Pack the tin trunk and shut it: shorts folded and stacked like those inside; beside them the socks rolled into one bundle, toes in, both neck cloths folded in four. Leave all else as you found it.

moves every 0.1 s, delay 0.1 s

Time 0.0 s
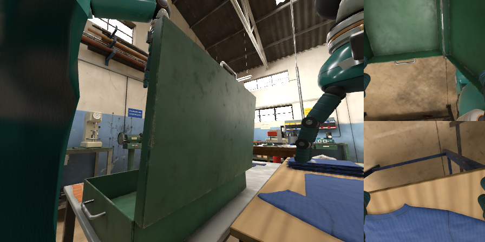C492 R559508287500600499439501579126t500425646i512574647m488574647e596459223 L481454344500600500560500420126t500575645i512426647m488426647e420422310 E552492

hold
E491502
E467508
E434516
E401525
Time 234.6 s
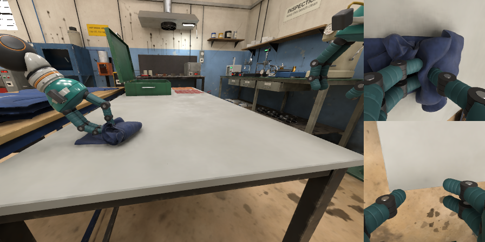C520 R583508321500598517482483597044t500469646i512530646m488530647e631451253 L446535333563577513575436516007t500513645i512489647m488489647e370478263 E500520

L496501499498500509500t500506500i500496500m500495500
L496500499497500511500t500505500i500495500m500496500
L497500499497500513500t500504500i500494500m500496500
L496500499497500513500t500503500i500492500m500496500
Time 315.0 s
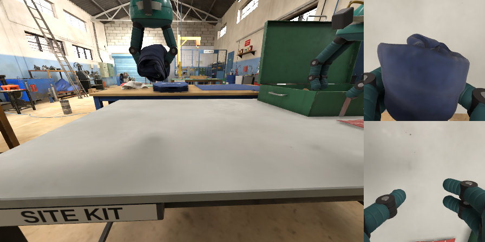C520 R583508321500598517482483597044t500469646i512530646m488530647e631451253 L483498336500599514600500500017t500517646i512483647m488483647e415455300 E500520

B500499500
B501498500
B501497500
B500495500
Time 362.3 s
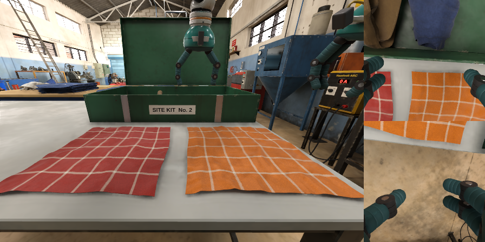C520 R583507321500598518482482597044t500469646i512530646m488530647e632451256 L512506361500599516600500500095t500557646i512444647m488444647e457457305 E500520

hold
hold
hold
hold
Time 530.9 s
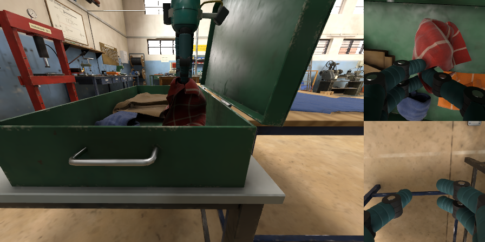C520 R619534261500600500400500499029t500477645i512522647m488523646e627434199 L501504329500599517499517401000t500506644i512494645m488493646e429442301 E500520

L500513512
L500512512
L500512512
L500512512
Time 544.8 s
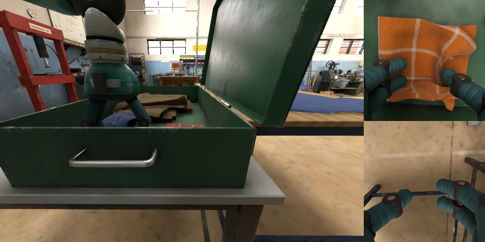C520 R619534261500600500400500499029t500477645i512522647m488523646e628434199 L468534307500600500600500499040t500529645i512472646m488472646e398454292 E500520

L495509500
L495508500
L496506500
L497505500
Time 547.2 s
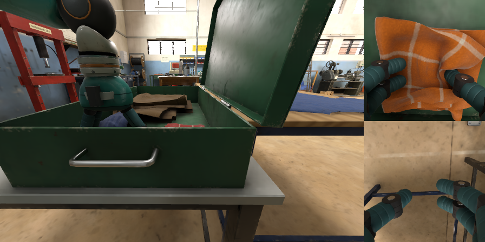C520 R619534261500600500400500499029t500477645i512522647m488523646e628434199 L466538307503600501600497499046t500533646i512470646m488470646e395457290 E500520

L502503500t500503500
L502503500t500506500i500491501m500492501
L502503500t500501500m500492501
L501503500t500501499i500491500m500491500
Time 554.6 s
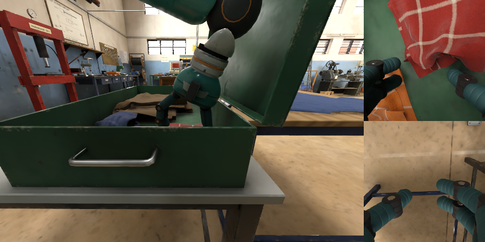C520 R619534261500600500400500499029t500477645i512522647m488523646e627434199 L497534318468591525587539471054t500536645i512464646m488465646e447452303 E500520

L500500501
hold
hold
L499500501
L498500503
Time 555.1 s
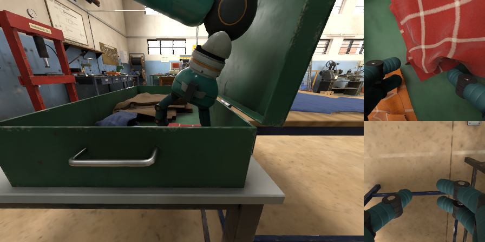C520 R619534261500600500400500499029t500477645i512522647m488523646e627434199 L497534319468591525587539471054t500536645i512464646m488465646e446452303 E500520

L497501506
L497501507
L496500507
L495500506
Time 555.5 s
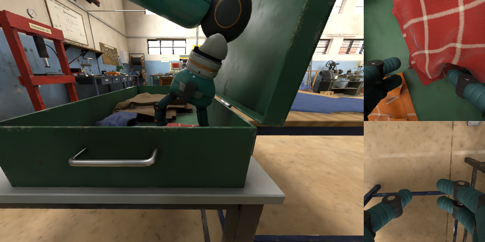C520 R619534261500600500400500499029t500477645i512522647m488523646e627434199 L496534321468591525587539471054t500536645i512464646m488465646e445452303 E500520

L494500505
L493500504
L493500503
L493500503
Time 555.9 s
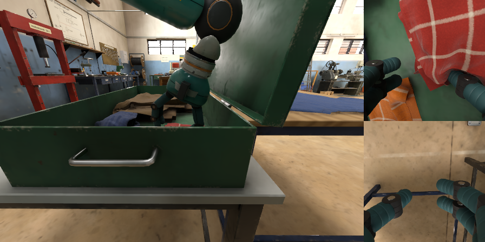C520 R619534261500600500400500499029t500477645i512522647m488523646e627434199 L494534323468591526587539471054t500536645i512464646m488465646e443452303 E500520

L494500503
L495500502
hold
hold
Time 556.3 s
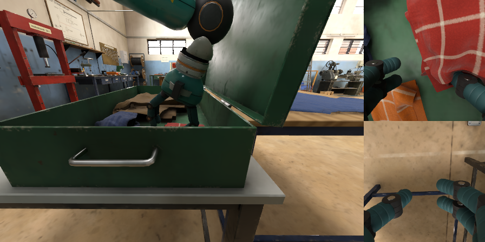C520 R619534261500600500400500499029t500477645i512522647m488523646e627434199 L491534324468591526587539471054t500536645i512464646m488465646e440452303 E500520

hold
L498500500
L496499500
L495499500
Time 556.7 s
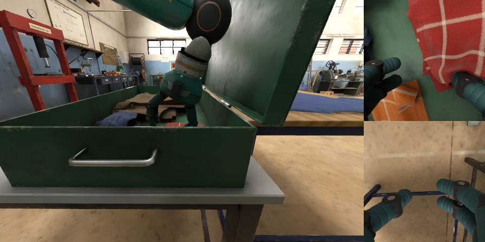C520 R619534261500600500400500499029t500477645i512522647m488523646e627434199 L490534324468591526587539471054t500536645i512464646m488465646e440452303 E500520

L494498500
L492497500
L492497499
L493497498
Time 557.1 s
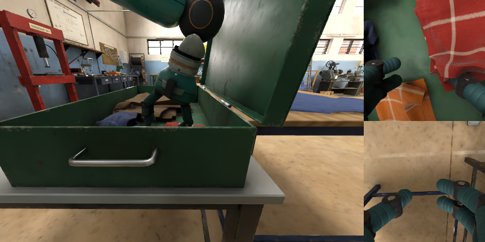C520 R619534261500600500400500499029t500477645i512522647m488523646e627434199 L487533324468591526587539471054t500536645i512464646m488465646e437451303 E500520

L494497498
L494497498
L494496498
L495497498
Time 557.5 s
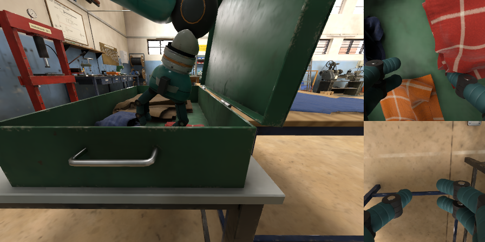C520 R619534261500600500400500499029t500477645i512522647m488523646e627434199 L485532323468591526587539471054t500536645i512464646m488465646e434450303 E500520

L496498498
hold
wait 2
L499500499
L497501499
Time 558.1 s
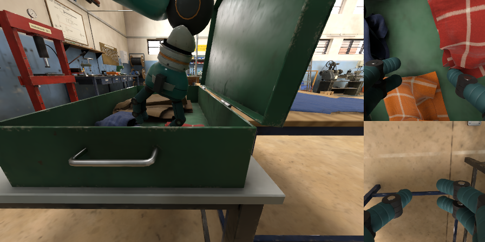C520 R619534261500600500400500499029t500477645i512522647m488523646e627434199 L483531323468591526587539471054t500536645i512464646m488465646e433449303 E500520

L494501498
L493502497
L493501496
L494500495
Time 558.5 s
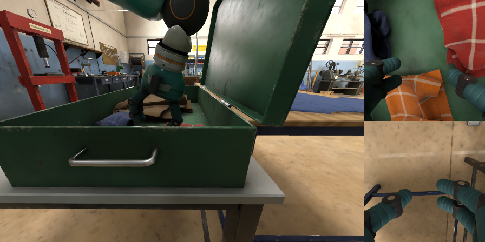C520 R619534261500600500400500499029t500477645i512522647m488523646e627434199 L481531322468591526587539471054t500536645i512464646m488465646e431449302 E500520

L494498495
L495497495
L496497495
L498498496
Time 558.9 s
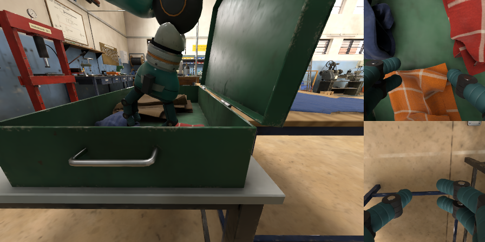C520 R619534261500600500400500499029t500477645i512522647m488523646e627434199 L479531320468591526587539471054t500536645i512464646m488465646e428448302 E500520

L500497498500499497500
L504495499501498494500
L507492499502496491500
L510490499503495489500
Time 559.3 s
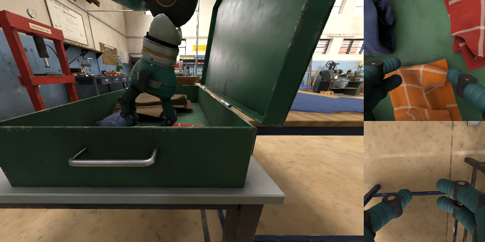C520 R619534261500600500400500499029t500477645i512522647m488523646e627434199 L479529319472592526589535472054t500536645i512464646m488465646e426447301 E500520

L510488499503495488500
L510488499503495487500
L510489499503495487500e486495495
L510490499503495488500e487494495
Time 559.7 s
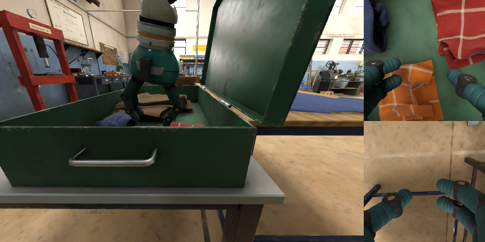C520 R619534261500600500400500499029t500477645i512522647m488523646e627434199 L483524318486595528596520481054t500536645i512464646m488465646e420446300 E500520

L508491499502496490500
L505493500501497493500
L503496500501498496500
hold
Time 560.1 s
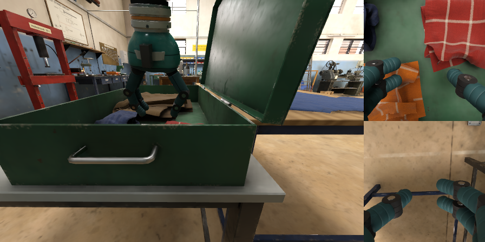C520 R619533262500600500400500499029t500477645i512522647m488523646e627434199 L487519318499595531599506487054t500536645i512464646m488465646e416443298 E500520

hold
L500500500
E499498
E489481
E473455
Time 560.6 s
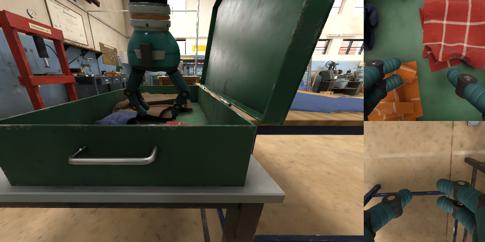C520 R618533262500600500400500499029t500477645i512522647m488523646e627434199 L487519318499595531599505488054t500536645i512464646m488465646e415444298 E500520

E459431
E455425
E465442
hold
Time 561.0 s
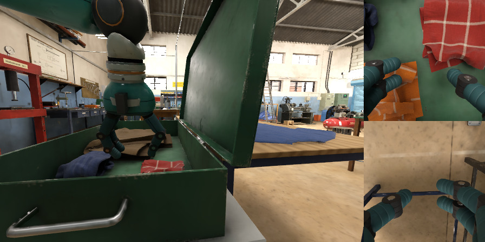C505 R611540281500600500401500483029t500477645i512522647m488523646e630441220 L473526315494595531600505504054t500536645i512464646m488465646e405450284 E491504

hold
hold
hold
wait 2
L505502503497499499500i500501500m500501500
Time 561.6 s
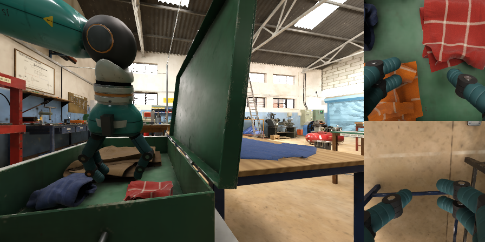C500 R608542286500600500402500479029t500477645i512522647m488523646e630443227 L468528315493595530600505509054t500536645i512464646m488465646e402452280 E488500

L510505506494498497500t500497500i500502500m500502500
L515509509491497495500i500503500
L519511512489496494500t500497500m500502500
L521511513489496494500t500493499i500506499m500506499
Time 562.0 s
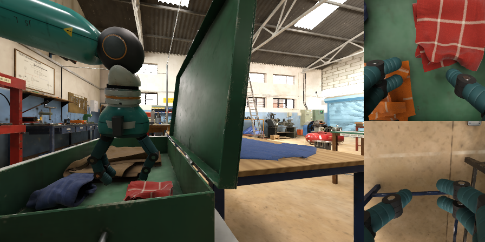C500 R608542286500600500402500479029t500477645i512522647m488523646e630443227 L472530317496597522599502511051t500534645i512466646m488466647e405455282 E488500

L521512513489496494500t500499500i500501500m500501500
L518513512489496495500t500496500i500503500m500503500
L515515510491496496500t500500501
L510515506t500496500i500503500m500503500
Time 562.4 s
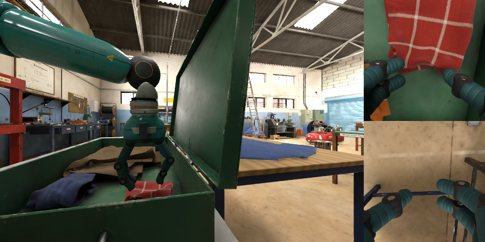C500 R608542286500600500402500479029t500477645i512522647m488523646e630443227 L481536322503600505598496518044t500530645i512469646m488469646e413462288 E488500

L506513503499500499500t500501500i500501500m500501500
L502509501
L500506501
L500506500
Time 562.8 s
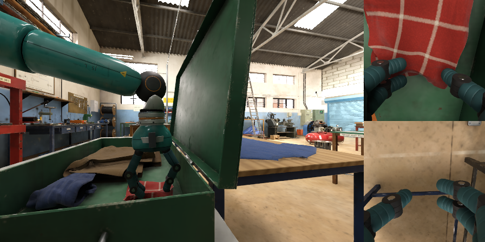C500 R608542286500600500402500479029t500477645i512522647m488523646e630443227 L484541324505600501598495520041t500529645i512471646m488471646e416466289 E488500

L501507500
L501508500
L501508500
L501507500
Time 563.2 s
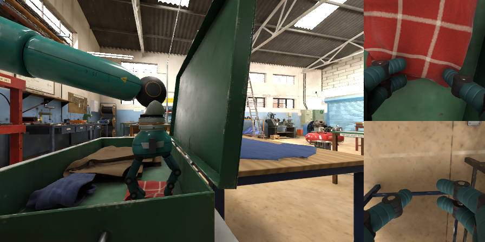C500 R608542286500600500402500479029t500477645i512522647m488523646e630443227 L484544324505600501598495519042t500530645i512471646m488471646e416468290 E488500

L500505500
hold
L499502500i500500501
Lt500500501
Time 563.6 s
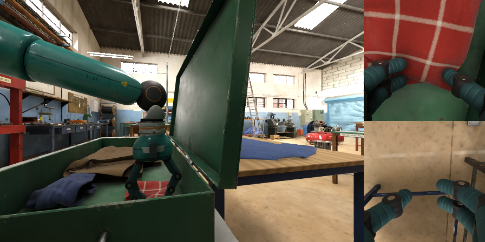C500 R608542286500600500402500479029t500477645i512522647m488523646e630443227 L485546324505600501598495519042t500530645i512471646m488471646e417469290 E488500

hold
L500501500i500499501
L500502500t500501500i500498500m500499500
L499504500i500497501
Lt500503500i500495501m500498501
L498504500t500504500i500495501m500497501
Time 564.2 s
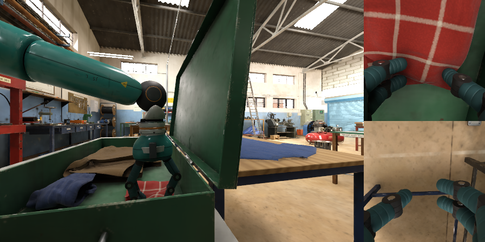C500 R608542286500600500402500479029t500477645i512522647m488523646e630443227 L485546324505600501598495519041t500530646i512472646m488471646e417469290 E488500

L498504500t500505500i500493501m500495501
Li500492501m500495500
L497504499t500505500i500490501m500493500
Lt500504500i500490501m500493500
Lt500502500i500491501m500494500
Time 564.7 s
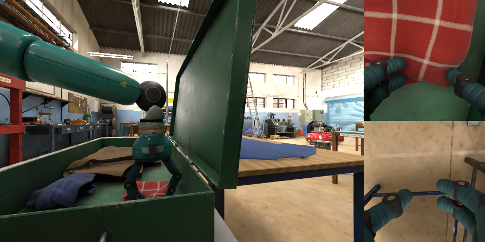C500 R608542286500600500402500479029t500477645i512522647m488523646e630443227 L484546324505600501598495519050t500535646i512469646m488468646e416469290 E488500

L498504500t500499500i500492501m500495500
Lt500499500i500493501
Lt500497500i500500501m500501501
Lt500494499i500505500m500506500
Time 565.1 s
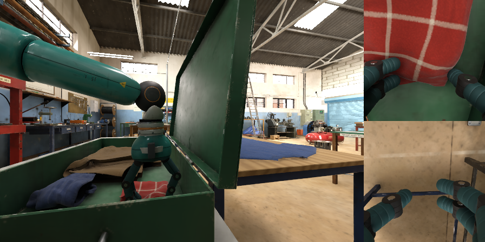C500 R608542286500600500402500479029t500477645i512522647m488523646e630443227 L484546324505600501598495519056t500536646i512464646m488463646e416469290 E488500

Lt500490498i500509499m500509499
Lm500508499
L500503499i500506500m500506500
L500498499t500499501
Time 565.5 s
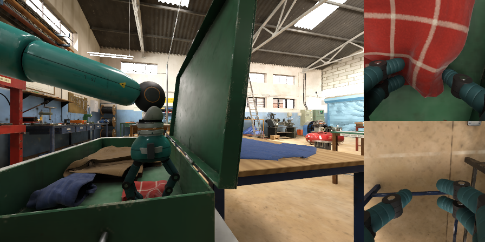C500 R608542286500600500402500479029t500477645i512522647m488523646e630443227 L483546324504600501598496520040t500528644i512471645m488470645e416469290 E488500

L499492499
L498482501501499499500i500501501e496486497
L496474503503499499500
L495471504506500499500t500501500i500499500m500499500
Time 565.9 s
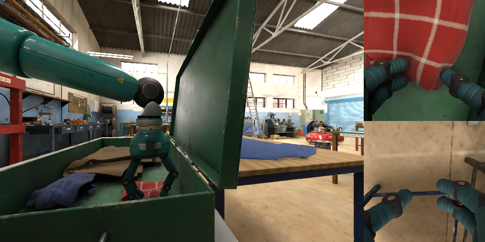C500 R608542286500600500402500479029t500477645i512522647m488523646e630443227 L483543323505600502598495520037t500527645i512473646m488473646e415467289 E488500

L494472503507500500500t500502500i500499500
L493471505508499500500t500509501i500492501m500492501
L492472506509499499500t500503501i500497501m500498501
L491473508509499498500t500508500i500492500m500493500
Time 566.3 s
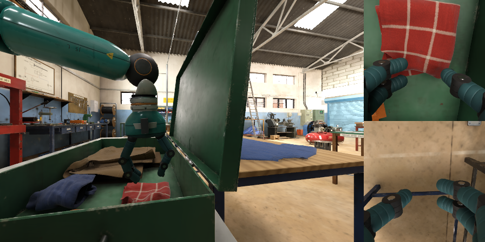C500 R608543286500600500402500479029t500477645i512522647m488523646e630443227 L480531325506599512598492520041t500530645i512471646m488471646e411460286 E488500

L489474509510499498500t500501500i500498500m500499500
L487476510511498497500t500505500i500495500m500495500
L486477511512498497500t500501500i500499500m500498500
L486477512512498496500t500504500i500496500m500496500
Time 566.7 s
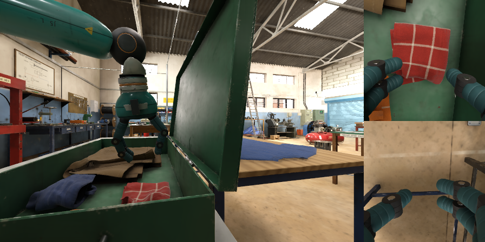C500 R608543286500600500402500479029t500477645i512522647m488523646e630443227 L476520330509596527597486520052t500535646i512466647m488466647e404454281 E488500

L486477512511498496500t500501500i500499500m500498500
L488481511510498497500t500503500i500497500m500498500
L491486508508499498500
L495492505
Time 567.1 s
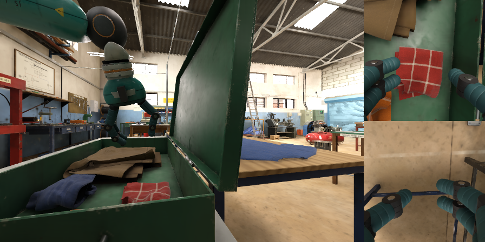C500 R608543286500600500402500479029t500477645i512522647m488523646e630443227 L470510335513590543595477520057t500538646i512463647m488463647e396451276 E488500

L498497502502500499500m500499500
hold
hold
L500490501500500497500t500499500i500501500e498494496
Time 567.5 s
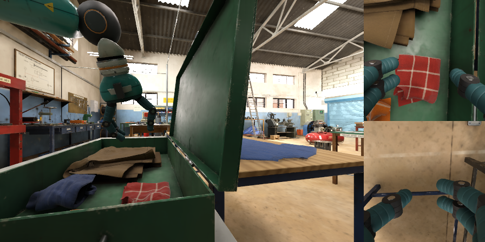C500 R608543286500600500402500479029t500477645i512522647m488523646e630443227 L469508336514587547595475519060t500539646i512462647m488463647e394451274 E488500

L500479502500500494500m500501500
L500466504500501490500t500496500i500503500m500503500
L501458505501502487500t500498500i500502500m500502500
L500453506501502485500t500495500i500504500m500503500
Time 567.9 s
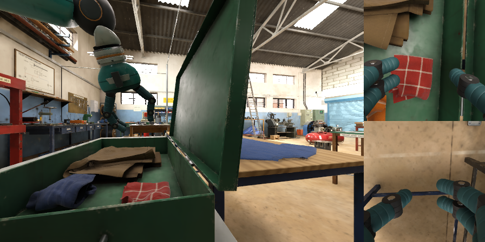C500 R608543286500600500402500479029t500477645i512522647m488523646e630443227 L469499337522586547592467519058t500538646i512463647m488463647e392449271 E488500

L501453506501501485500t500499500i500501500m500501500
L502453507501501485500t500496499i500503499m500503499e494493491
L504454507502502485500t500499500i500501500m500501500
L505454508502502486500
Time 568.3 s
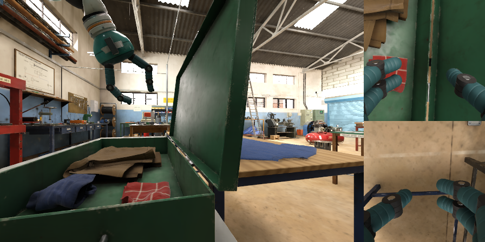C500 R608543286500600500402500479029t500477645i512522647m488523646e630443227 L470479340540578547583447517052t500535646i512466647m488465646e388447267 E488500

L507456509501501487500
L510456509501501487500i500501500m500501500
L512456509501501487500m500501500
L513457510501501488500t500496500i500503500m500503500
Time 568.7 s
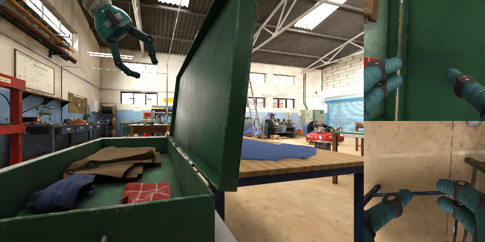C500 R608543286500600500402500479029t500477645i512522647m488523646e630443227 L473458344556568548571431514051t500534646i512466647m488466646e390445267 E488500

L514457511501501488500t500498500i500502500
L514457511501501488500t500496499i500503500m500503500
L514458511501501488500t500499500i500501500m500501500
L512466509502501491500t500501500
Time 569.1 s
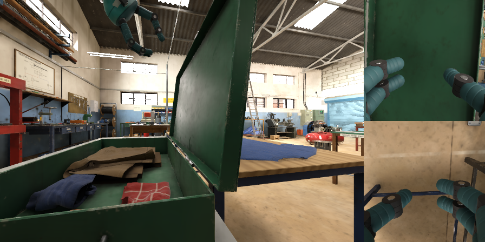C500 R608543286500600500402500479029t500477645i512522647m488523646e630443227 L479439349568556547558419512046t500531645i512469647m488469647e396443272 E488500

L509476506501500493500e510492503
L504488503t500501500
L501495501501500499500
hold
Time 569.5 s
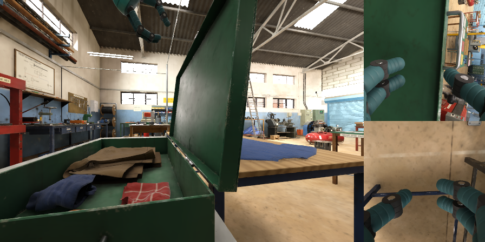C500 R608543286500600500402500479029t500477645i512522647m488523646e630443227 L483428351574548547549414511046t500532645i512469647m488469647e401440274 E488500

hold
L503497503
L508493507
L514488510
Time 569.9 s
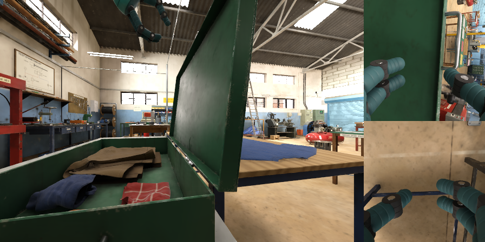C500 R608543286500600500402500479029t500477645i512522647m488523646e630443228 L484427352574548548549413510046t500532645i512469647m488469647e402439274 E488500

L517484513
L518482514
L518483514
L515486512
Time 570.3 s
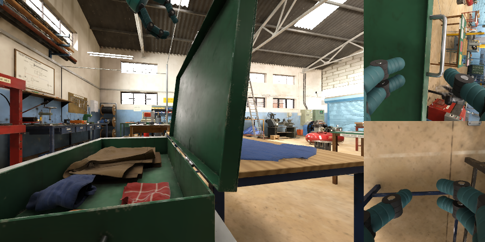C500 R608543286500600500402500479029t500477645i512522647m488523646e630443227 L490421357574548547549414510046t500532645i512469647m488469647e413435278 E488500

L511490508
L505495504
hold
hold
